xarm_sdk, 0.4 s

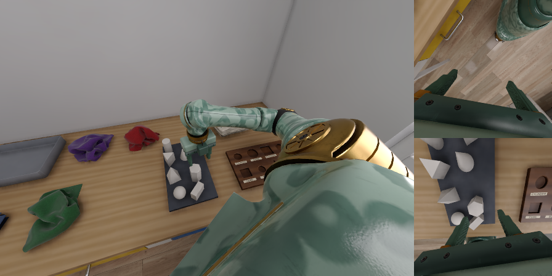R 353 -286 151, 0 0 -100, -39 -92 0, 64. L 296 380 194, -1 0 -100, -100 3 1, 110. Base. Head -49 46. Camera 117 -60 601, 46 -52 -72, -75 -66 0
right.set_servo_cartesian([353.5, -286.0, 150.6, 179.8, 0.0, -23.0])
right.set_gripper_position(495)
left.set_servo_cartesian([296.4, 379.7, 193.9, 179.7, 0.1, -91.6])
left.set_gripper_position(850)
base.move(0.0, 0.0, 0.0)
head.move(-48.7, 45.8)

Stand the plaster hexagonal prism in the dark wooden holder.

right.set_servo_cartesian([365.3, -270.8, 130.9, 179.9, 0.1, -27.6])
left.set_servo_cartesian([296.1, 379.5, 194.0, 179.7, 0.1, -91.6])
base.move(0.0, 0.1, 0.0)
